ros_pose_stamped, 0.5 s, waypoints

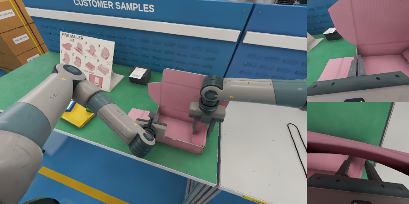R 544 -103 41, 0 -9 -100, -4 -100 9, 51. L 585 117 47, 88 1 -48, 1 -100 0, 2. Base. Head 14 45. Camera 132 20 611, 68 17 -71, 24 -97 0
right_pose: {position: {x: 0.5440, y: -0.1029, z: 0.0407}, orientation: {x: 0.999, y: -0.019, z: -0.002, w: 0.043}}
right_gripper: {position: 0.0514}
left_pose: {position: {x: 0.5851, y: 0.1170, z: 0.0474}, orientation: {x: -0.859, y: -0.004, z: -0.512, w: 0.003}}
left_gripper: {position: 0.0016}
base: {forward: 0.0000, left: 0.0000, turn_left: 0.000}
head: {pan: 0.245, tilt: 0.787}

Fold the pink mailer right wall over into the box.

right_pose: {position: {x: 0.5446, y: -0.1142, z: 0.0344}, orientation: {x: 0.996, y: -0.017, z: -0.002, w: 0.089}}
right_gripper: {position: 0.0085}
left_pose: {position: {x: 0.5835, y: 0.1162, z: 0.0364}, orientation: {x: -0.872, y: 0.002, z: -0.490, w: 0.001}}
left_gripper: {position: 0.0000}
base: {forward: 0.0000, left: -0.0001, turn_left: 0.000}
